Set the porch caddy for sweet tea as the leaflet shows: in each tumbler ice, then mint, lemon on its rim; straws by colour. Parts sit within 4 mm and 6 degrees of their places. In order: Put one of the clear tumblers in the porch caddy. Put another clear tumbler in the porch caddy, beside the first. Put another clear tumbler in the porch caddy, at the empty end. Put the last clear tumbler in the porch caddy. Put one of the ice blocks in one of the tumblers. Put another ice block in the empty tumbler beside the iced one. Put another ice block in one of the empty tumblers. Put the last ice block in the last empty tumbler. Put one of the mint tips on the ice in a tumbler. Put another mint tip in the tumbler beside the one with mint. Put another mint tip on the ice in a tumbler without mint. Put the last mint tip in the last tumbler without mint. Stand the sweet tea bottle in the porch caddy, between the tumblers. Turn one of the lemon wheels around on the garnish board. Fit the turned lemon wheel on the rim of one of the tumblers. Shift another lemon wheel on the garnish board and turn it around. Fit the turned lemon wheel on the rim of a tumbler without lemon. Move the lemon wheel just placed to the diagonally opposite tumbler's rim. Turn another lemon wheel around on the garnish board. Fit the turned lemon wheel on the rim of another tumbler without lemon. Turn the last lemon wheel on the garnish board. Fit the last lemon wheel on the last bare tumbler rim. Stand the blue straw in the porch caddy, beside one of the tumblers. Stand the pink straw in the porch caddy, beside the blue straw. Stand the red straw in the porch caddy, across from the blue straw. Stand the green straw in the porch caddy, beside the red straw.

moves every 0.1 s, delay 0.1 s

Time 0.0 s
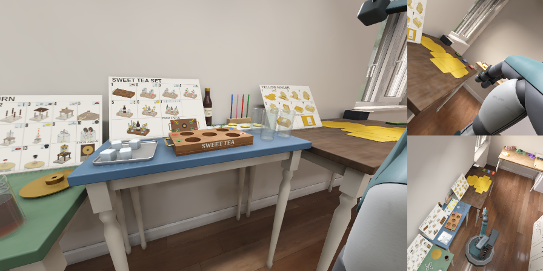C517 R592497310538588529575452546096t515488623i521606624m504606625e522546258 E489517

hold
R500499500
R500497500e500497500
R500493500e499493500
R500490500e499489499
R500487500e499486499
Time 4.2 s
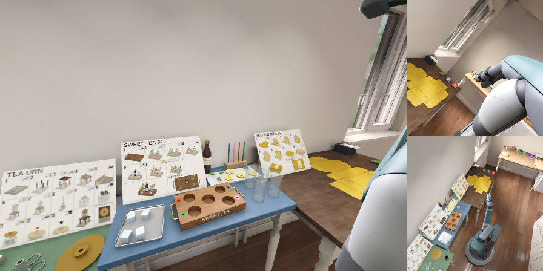C517 R592495310538588529575452546096t515488623i521606624m504606625e524546259 E489517

R500478500e501479500
R500479500e499479500
R500479500e499479499
R500481500e497479498
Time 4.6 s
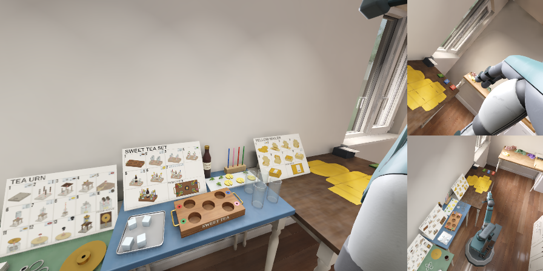C517 R592495310538588529575452546096t515488623i521606624m504606625e524546259 E489517

R500483500e495480496
R500486500e493482495
R500489500e496487497
R500492500e499492500
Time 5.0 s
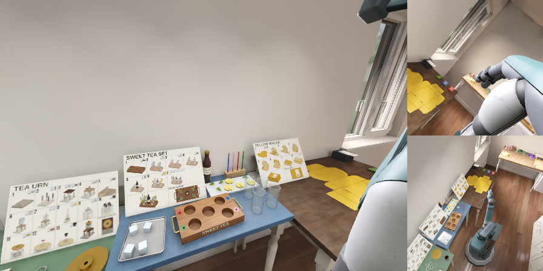C517 R592497310538588529575452546096t515488623i521606624m504606625e522546258 E489517

R500496500
hold
hold
hold
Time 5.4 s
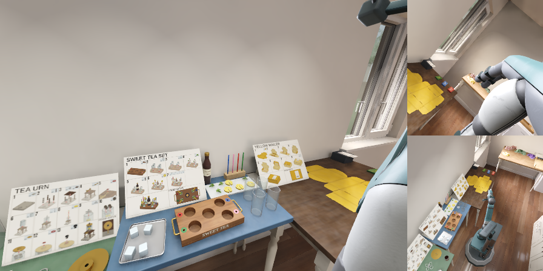C517 R592497310538588529575452546096t515488623i521606624m504606625e522546258 E489517

R500499500
R500497500e500497500
R500493500e500493500
R500488500e500488500
R500484500e500483500
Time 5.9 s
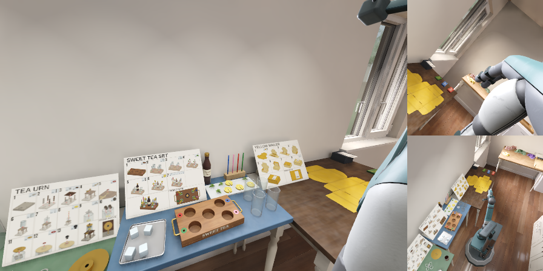C517 R592497310538588529575452546096t515488623i521606624m504606625e522546258 E489517

R501480500e501480501
R501476500e505478503
R500473500e507478505
R500476500e504478502
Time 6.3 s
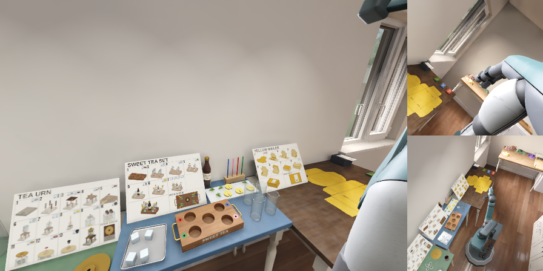C517 R592496310538588529575452546096t515488623i521606624m504606625e523546259 E489517

R500478500e501479501
R500480500e499480499
R500480501e499479500
R500479500e500479500
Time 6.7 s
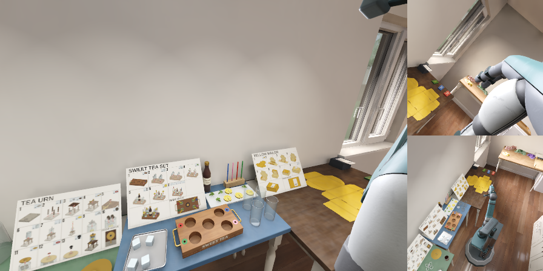C517 R592495310538588529575452546096t515488623i521606624m504606625e524546259 E489517

R500479500e500479500
R500478500e501479500
R500479500e499479500
R500479500e500479500
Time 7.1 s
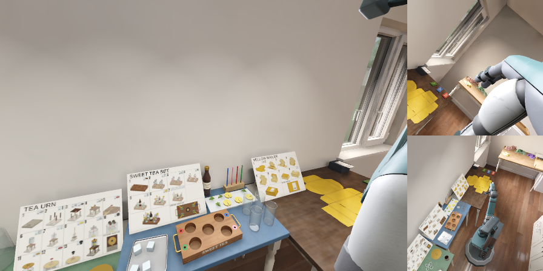C517 R592495310538588529575452546096t515488623i521606624m504606625e524546259 E489517

R500479500e500479500
R500480500e499479499
R500479500e499479500
R500478500e501479501
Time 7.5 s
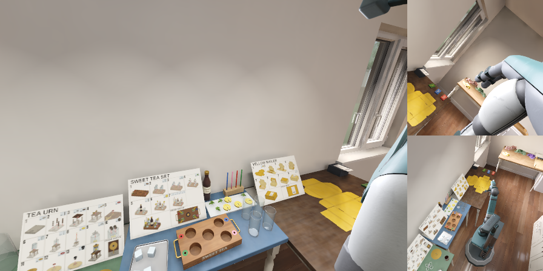C517 R592495310538588529575452546096t515488623i521606624m504606625e524546259 E489517

R501479500e500479500
R501480500e499479499
R500479500e498479499
R500479500e500479500
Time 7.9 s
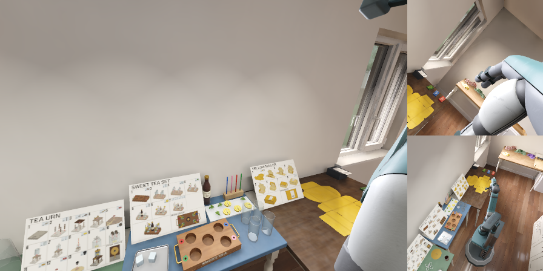C517 R592495310538588529575452546096t515488623i521606624m504606625e524546259 E489517

R500478500e501479501
R500479500e500479500
R500479500e499479499
R500479500e500479500
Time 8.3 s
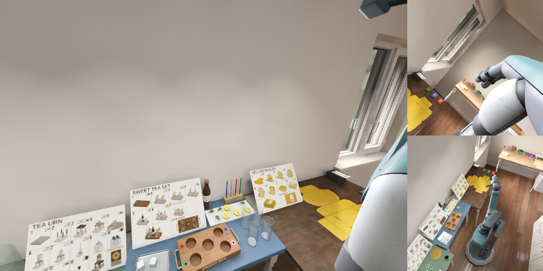C517 R592495310538588529575452546096t515488623i521606624m504606625e524546259 E489517

R500480500e499479499
R500483500e495480497
R500487500e492483494
R500492500e495489496
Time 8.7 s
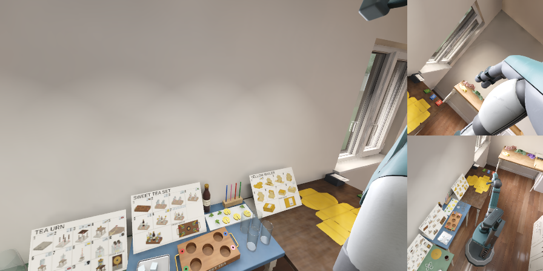C517 R592496310538588529575452546096t515488623i521606624m504606625e523546259 E489517

hold
R500499500
hold
hold
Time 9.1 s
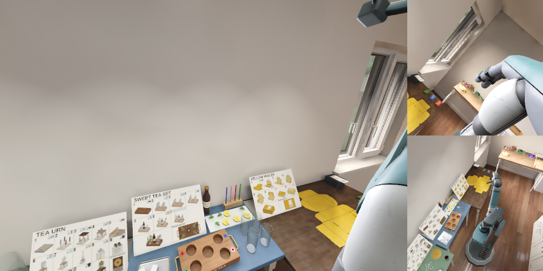C517 R592497310538588529575452546096t515488623i521606624m504606625e521546258 E489517

hold
E500503
E499521
E496551
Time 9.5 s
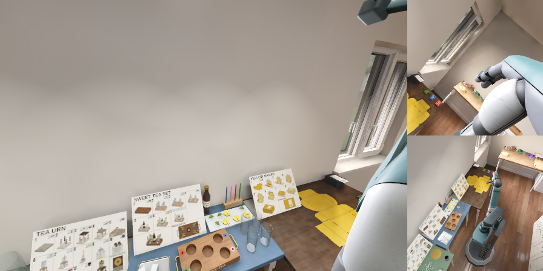C517 R592497310538588529575452546096t515488623i521606624m504606625e522546258 E489517

E494584
E493606
E493610
E494594
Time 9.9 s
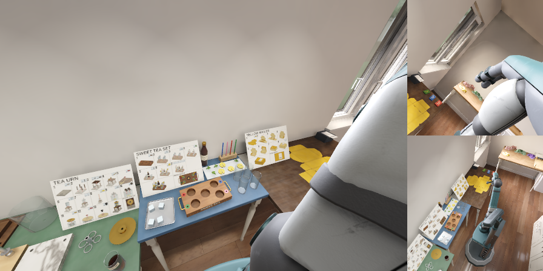C537 R590490314537588530574452547096t515488623i521606624m504606625e521539259 E488537

E496562
hold
hold
hold
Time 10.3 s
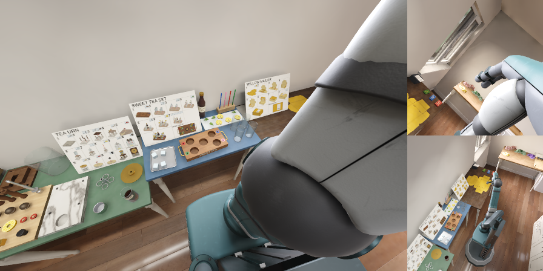C552 R589485318537588531573452549096t515488623i521606624m504606625e521534262 E487552

hold
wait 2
R499506508500498502500
R496513517499495505500
R494523527498492508500
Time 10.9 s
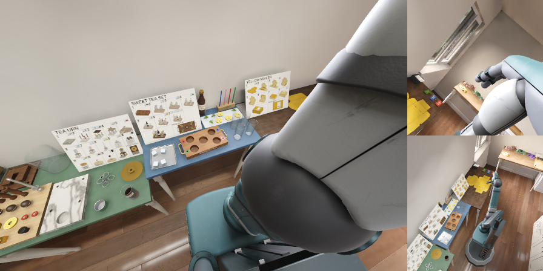C552 R588487320534588532573454550096t515488623i521606624m504606625e521534262 E487553

R491532536497490511500
R489540543496489512500
R487545547495489513500
R486548547494490513500
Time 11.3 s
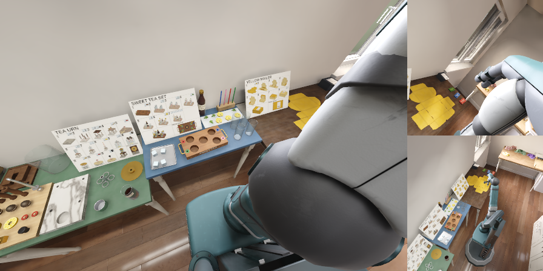C552 R585499333519593531571466561096t515488623i521606624m504606625e522534260 E487553

R486550547494492512500
R487552546493493511500
R487553545493494510500
R487554543493495510500
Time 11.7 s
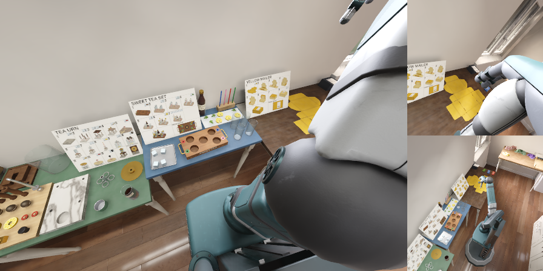C552 R578523354497598521567486573096t515488623i521606624m504606625e528533262 E487553

R487555542493496509500
R487555540493497508500
R487556540493498508500
R488558539493498507500
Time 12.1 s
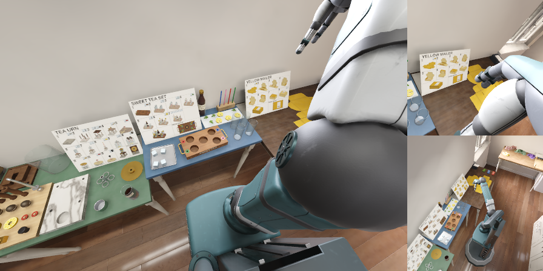C552 R574543368485598511564501577096t515488623i521606624m504606625e531533266 E487553

R488559538492498506500
R489559536492499506500
R489559535493500506500
R489559534493500505500
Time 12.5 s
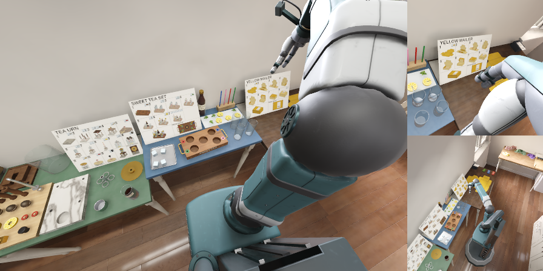C552 R569568383476597499561516577096t515488623i521606624m504606625e536533278 E487553

R490559533493500505500
R491555531494500504500
R492549527495501503500
R494537519496501502500
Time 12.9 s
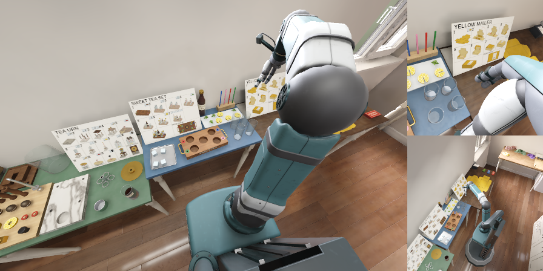C553 R565592397469594489560529575096t515488623i521606624m504606625e541535294 E487553

R496525513497500502500
R497513507
hold
hold
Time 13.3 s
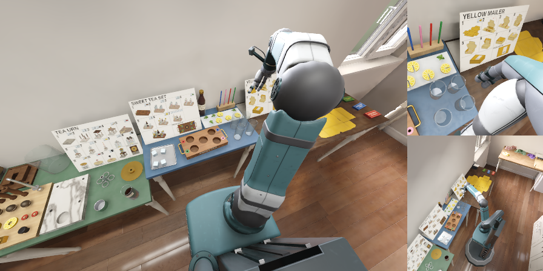C553 R563604403466593484559534573096t515488623i521606624m504606625e542538302 E487553

hold
R500509499502499499500t500505501i500495501m500494500
R500521498503498498500t500512501i500488501m500488500
R499535497505497497500i500487501m500488500
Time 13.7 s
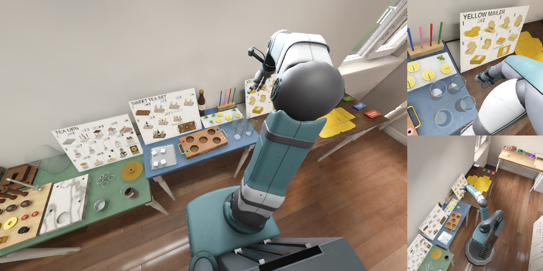C552 R563606403467593485559533574096t515489623i521604625m504605625e542538302 E487553

R498546496507495496500t500506500i500496500m500495500
R497555495509494495500t500502500i500500499
R497561494509494495500t500510501i500494500m500496500
R497563494509494495500t500503500i500497500m500497500
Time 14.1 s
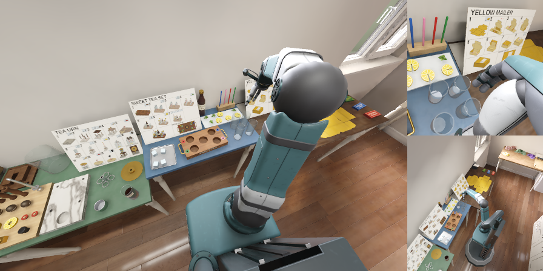C552 R562625402473596492555523580080t515500624i521594625m504595625e542537301 E487553

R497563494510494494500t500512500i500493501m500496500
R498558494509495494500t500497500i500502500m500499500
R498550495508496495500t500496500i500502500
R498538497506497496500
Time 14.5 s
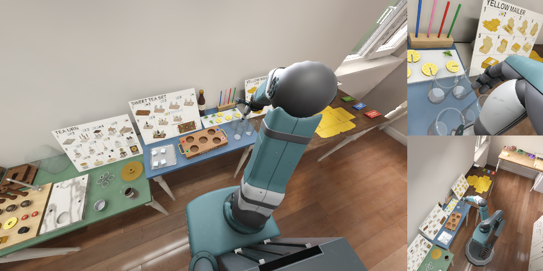C552 R561651400481598502549508587067t515508625i521588626m504591625e543540307 E487553

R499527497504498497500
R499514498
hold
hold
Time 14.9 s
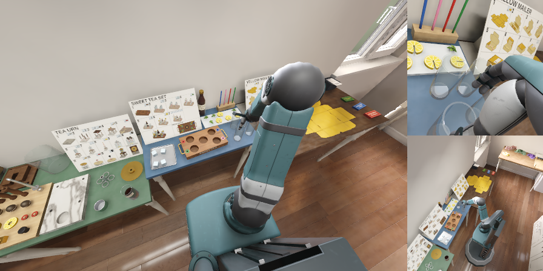C552 R561663399484598508546500589074t515502625i521591626m504591625e545543313 E487553

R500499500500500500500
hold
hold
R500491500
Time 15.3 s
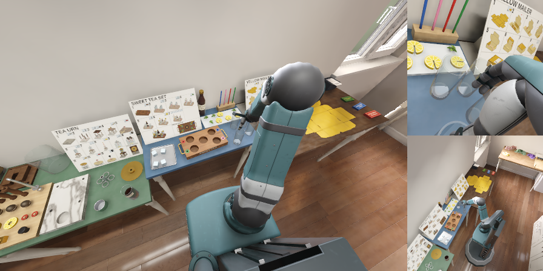C552 R561663399484598508546500589074t515502625i521591626m504591625e545543313 E487553

R500484498
R499484493
R498490488
R497502483
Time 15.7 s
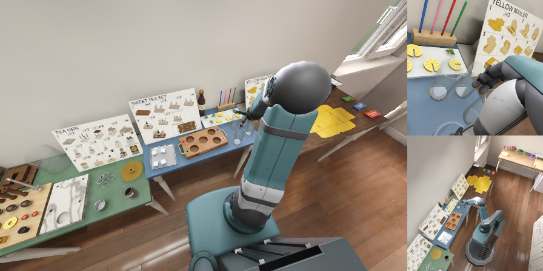C552 R560657397485598508546500589074t515502625i521591626m504591625e544541309 E487553

R496512481500500500500
R496515483
R497513486
R499507492
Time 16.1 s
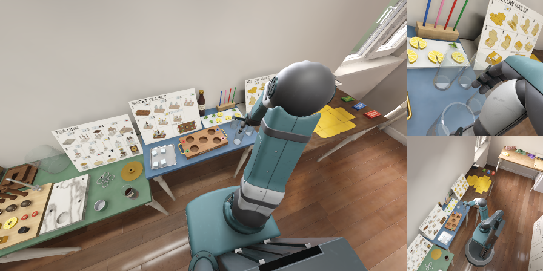C552 R559662390485598508546500589074t515502625i521591626m504591625e543540307 E487553

R500503497
hold
R500500500
R500500500
R500506500
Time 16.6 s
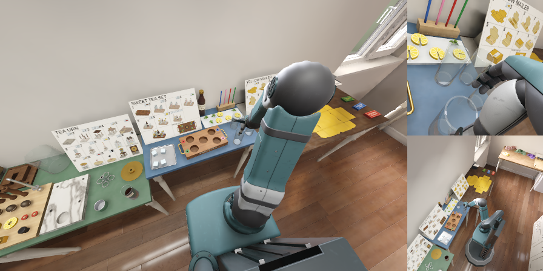C552 R559663388485599508546500589074t515502625i521591626m504591625e543540307 E487553

R500512500
R500515500
R501515501
R501515500
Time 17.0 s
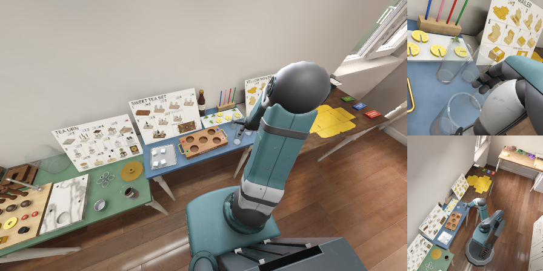C552 R559667388485598508546500589074t515502625i521591626m504591625e544542310 E487553

R500513500
R500508499
R500503500
hold
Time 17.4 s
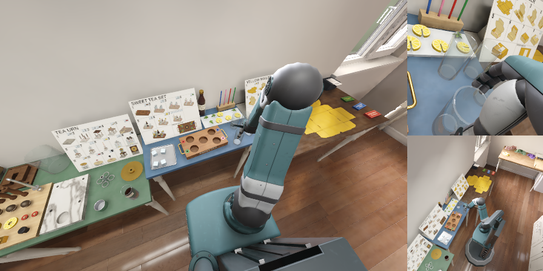C552 R559672388485599508546500589074t515502625i521591626m504591625e545544315 E487553

R500500500
Rt500504500i500496500m500495500
hold
Ri500496500m500495500
Rt500503500i500496500m500495500
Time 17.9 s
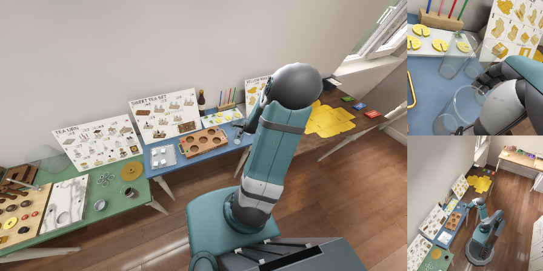C552 R559672388485599508546500589068t515505625i521588626m504588625e545545315 E487553

Rt500503500i500496500m500495500
Rt500503500i500496500m500495500
Rt500504500i500496500m500495500
Ri500496500m500495500
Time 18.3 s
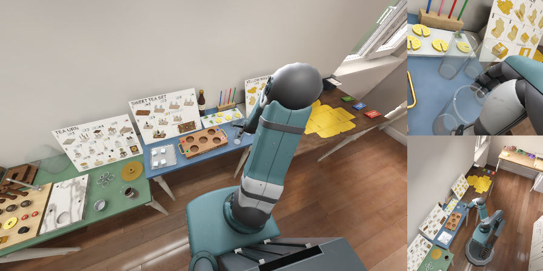C552 R559672388485599508546500589060t515508625i521584626m504582625e545544315 E487553

Rt500504500i500495500m500495500
Rt500504500i500495500m500500499
Rt500499500i500499500m500501500
Rt500505499i500497499m500498499
Rt500512499i500493499m500495499
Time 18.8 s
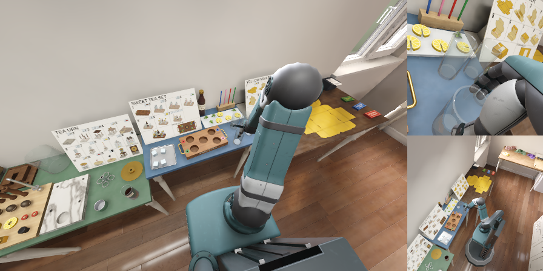C552 R559672388485599508546500589053t515511624i521579625m504578625e545544315 E487553

Rt501517498i500490499m500493499
R500498500
R500491500t501517498i500489498m500493499
R500483500
R496475500
R490471499500498500500i499489499
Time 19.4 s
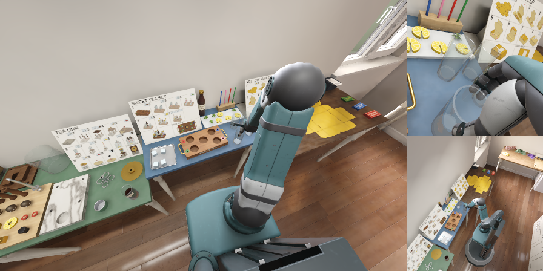C552 R559668388485598508546500589051t515512624i522578625m504577625e544542310 E487553

R474472499500494500500
R459477499500490500500
R447483498500487500500
R441490498500486500500
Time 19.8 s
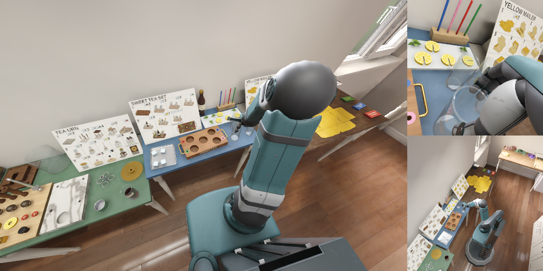C552 R549658388484598507539500592051t515512624i521578625m504577625e540538302 E487553

R444498498500487501500
R451505499500488501500
R466511499500492500500
R480514500500496501500
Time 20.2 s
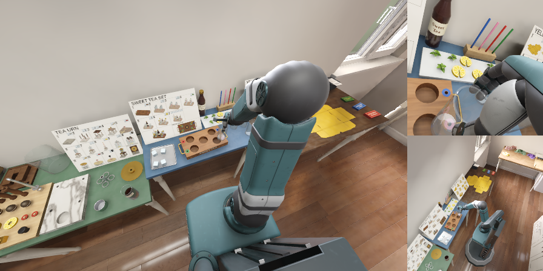C552 R528657387484599504521500598051t515512624i521578625m504577625e534537300 E487553

R490510500
R495504500500499500500
hold
R500499500500500500500
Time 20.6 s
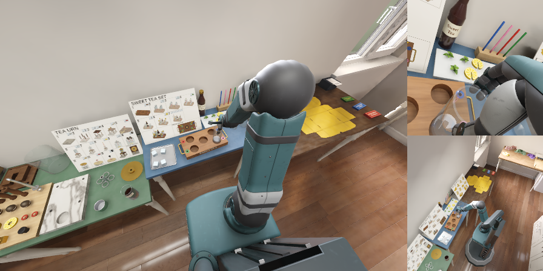C552 R522661387483599503517500599051t515512624i521578625m504577625e533538304 E487553

R500500500
R500504501500499500500
R500510501500499499500
R500513501500499499500
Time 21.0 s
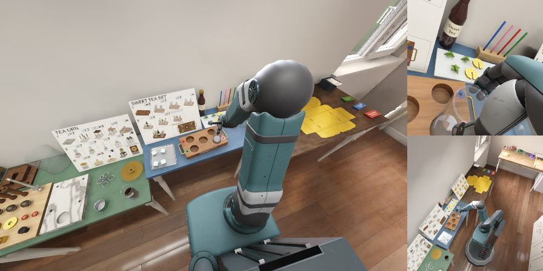C552 R522662387483599503517500599051t515512624i521578625m504577625e532539305 E487553

R500514500
R500513500
R500512499
R500507500
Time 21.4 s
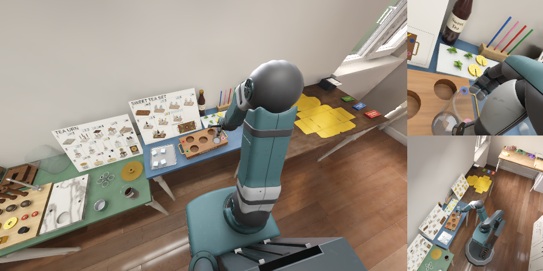C552 R522668387484599503516500599051t515512624i521578625m504577625e532541310 E487553

hold
R500499500500500500500
hold
R500500500t501513499i500492499m500495499
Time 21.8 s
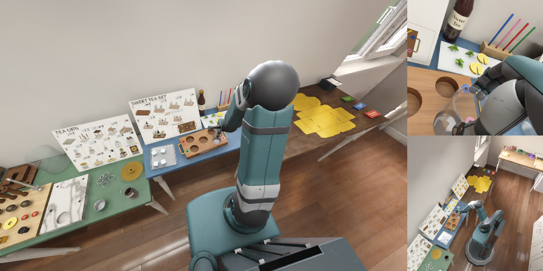C552 R522670387484599503516500599051t515512624i521578625m504577625e532542312 E487553

Rt500504500i500497500m500498500
Rt500499500i500501500m500501500
Rt500497500i500503500m500503500
Rt500495500i500505500m500505500
Rt500492500i500510500m500511500
